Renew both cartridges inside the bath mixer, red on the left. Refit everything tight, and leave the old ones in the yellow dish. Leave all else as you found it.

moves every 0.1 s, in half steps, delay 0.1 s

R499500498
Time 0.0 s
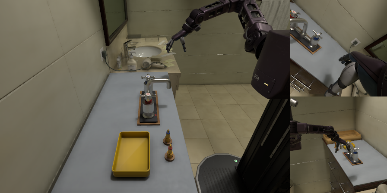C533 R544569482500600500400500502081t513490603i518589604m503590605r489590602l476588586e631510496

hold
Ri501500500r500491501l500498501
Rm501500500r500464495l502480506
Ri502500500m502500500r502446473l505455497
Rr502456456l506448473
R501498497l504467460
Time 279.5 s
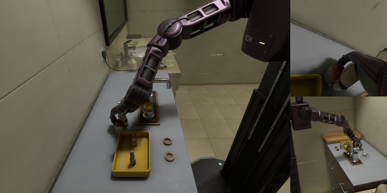C533 R470613373500600500419500558047t513508604i520568606m505568605r492534555l482533550e523531405

Rt501515499i500497500m500494499l501500498
Rt501513499i500495500r500500498l501500498
R502496499t500513499i499493500m500492499r500500498l501500498
R502488499i499493499r500500498l500500498
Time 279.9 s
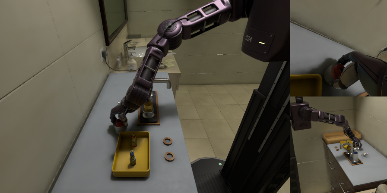C533 R470613373500600500419500558044t513512605i520569606m505568605r492534553l483533548e523531405

R507476503r499500498l500500498
R522460512r499500498l500500498
R537442522
R550428530t501513498r500500498l500500498
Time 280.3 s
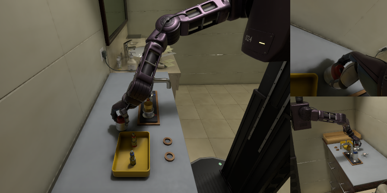C533 R472608375500600500419500558044t513511605i520567605m505567606r491534550l482533545e521527408

R557416535
R560412536e490408560
R561412538r500501498l500501499
R565416540
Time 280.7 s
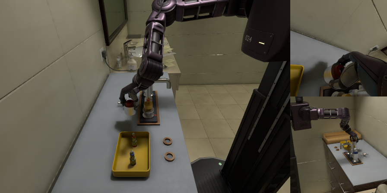C533 R481594381499600500419499558044t513511605i520567605m505567606r492534549l482533544e518513421

R571432543e511374503
R577460549e513388490
R571492546e509438499
R545532526e498512508
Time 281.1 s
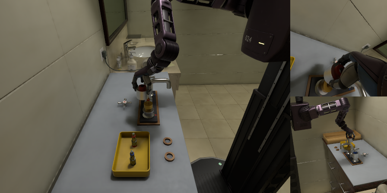C533 R497581391499600500419499558044t513511605i520567605m505567606r492535547l482534543e519492425

R517556513e492540495
R504554502
R502538499
hold
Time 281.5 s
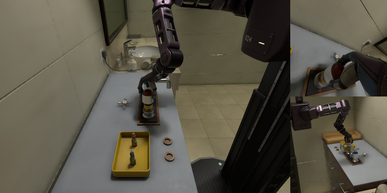C533 R500590393500600500419500559044t513511605i520567605m505567606r492535547l482534543e519496425

R503504498
hold
hold
R502500496503500498500
R502502496505500497500
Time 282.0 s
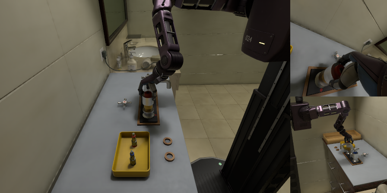C533 R500592393500600500419500559044t513511605i520567605m505567606r492535547l482534543e518498425

R501508494505500497500
R502514496
R501518497
R502516499
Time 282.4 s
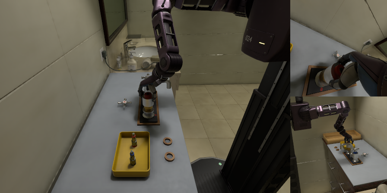C533 R500593393502600503419500559044t513511605i520567605m505567606r492535547l482534543e518500423

R502512499
R502508499
hold
R504500500
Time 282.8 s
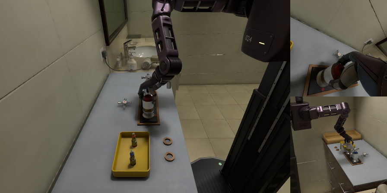C533 R500596393502600503419500559044t513511605i520567605m505567606r492535547l482534543e518502422

R504500500
hold
R502502499
hold
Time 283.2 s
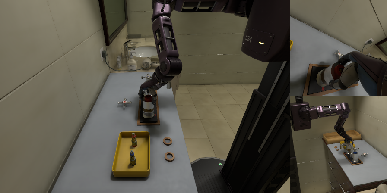C533 R500597393502600503419500559044t513511605i520567605m505567606r492535547l482534543e518502422

hold
hold
R502506496
R501512497
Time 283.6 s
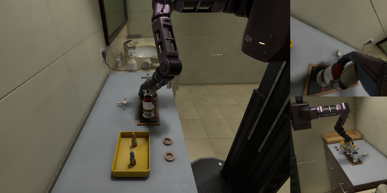C533 R500597393502600503419500559044t513511605i520567605m505567606r492535547l482534543e518503422

R501516497
R501514497e499520506
R503510498e501522509
R502506499e501520513
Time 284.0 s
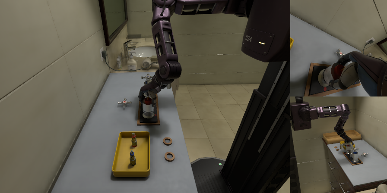C533 R500600393502600503419500559044t513511605i520567605m505567606r492535547l482534543e518505422

hold
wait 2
Rt500510499i499496500m500495499r500501500l500501500
R503500498500502500500t500503500i500499500m500498500
Rt500499500i500501500m500501500r500499500l500499500
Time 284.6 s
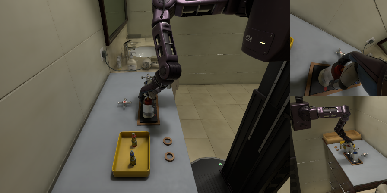C533 R500601393502600503419500559044t513511604i520567605m505567606r492535547l482534543e518508424

R502496499500502500500t500497500i500503500m500503500r500499500l500499500
R502472499498502501500t500495500i500505500m500505500
R500442500t500495500i500505500m500506500r500500503l501499503
R491420508498502504500i500503500m500504500e506430525
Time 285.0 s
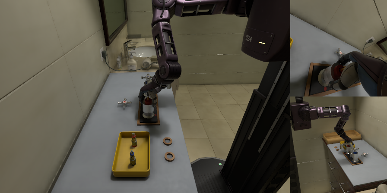C533 R500599393502600503420500560050t513508605i520571605m505570606r492534548l481534543e518507424

R477420519496502505500t500499500m500501500r500500506l501499505e511424529
R453456538497506502500
R432500554498508501500l500500503
R425538561500508500500r500500502
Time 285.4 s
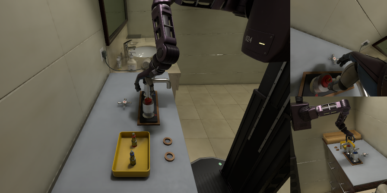C533 R495586397500600500421500561056t513505605i520574605m505574606r492534553l482532548e519495430

R424556559500508500500l500500501e502562537
R428564554501508502500l500500501
R434566553501508502500r500500501
R444562546501506502500e513592532
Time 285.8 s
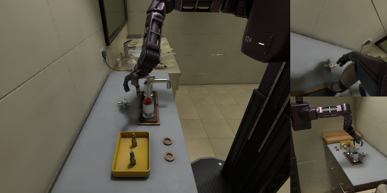C533 R480595409501600500425500566056t513505605i520574605m505574606r492534555l482532550e520504437

R455554537501506502500e515588528
R470546531e514572519
R482536516e509548504
R493522504e507530503
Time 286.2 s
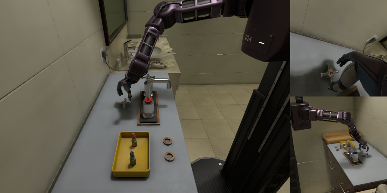C533 R471605416501600500427500569056t513505605i520574605m505574606r492534556l482533550e522519440

R498506501
hold
hold
hold
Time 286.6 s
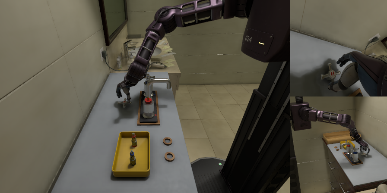C533 R470609418500600500427500569056t513505605i520574605m505574606r492534556l482533550e523522441

R501518497t500505500i500495500m500495500
R501536497
R501544497t500501500i500499500m500499499
R502536499t500505500i500498500m500497499r500500499l500500499
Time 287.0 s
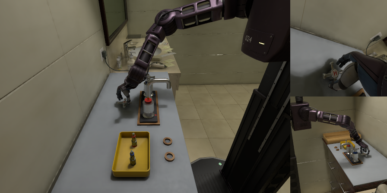C533 R469613418500600500427500569048t513509605i520570605m505570606r492534556l482533550e523525439

R502520499t500499500i500499500m500499500r500499500l501500500
Rt500504500i500497500m500497500r500500499
R503500498t500499500i500499500m500500501r500500501l500500501
Rm500501500
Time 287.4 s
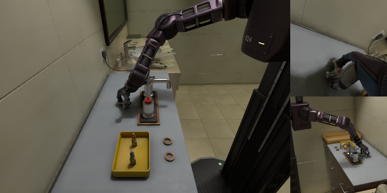C533 R469617418500600500427500569045t513510605i520568605m505568605r492534555l483533550e523529437

Rt500499500m500501500
hold
Rt500505500i500495500m500495500
hold
Rt500505500i500495500m500495500
Rt500504500i500495500m500495500
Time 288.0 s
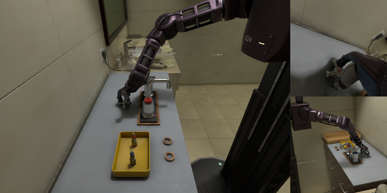C533 R469617418500600500427500569042t513512605i520566605m505567605r492534556l482533550e523529437

Rt500504500i500495500m500495500
Rt500504500i500495500m500495500
Rt500505500i500494500m500495500
Rt500505500i500494500m500495500
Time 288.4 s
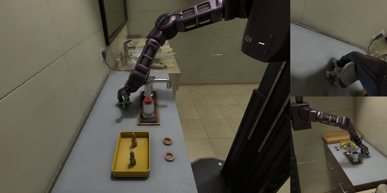C533 R469617418500600500427500569029t513517605i520559605m505560605r492534556l482533550e523529437

Rt500505500i500494500m500495500
Rt500505500i500494500m500494500
Rt500500499i500499500m500494500
Rt500505499i499497499m500498499r500500499l500500499
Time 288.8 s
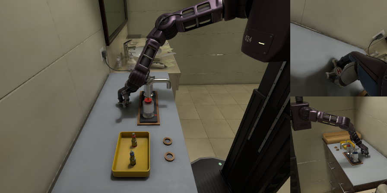C533 R469617418500600500427500569021t513521605i520554606m505555606r492534556l482533550e523529437

Rt501511497i499494498m500497498r500500498l500500498
Rt501518495i499492497m500496497r500500497l501500498
R501496497m500495497l501501498
R501490497i499491497m500493497r500500498l501501498
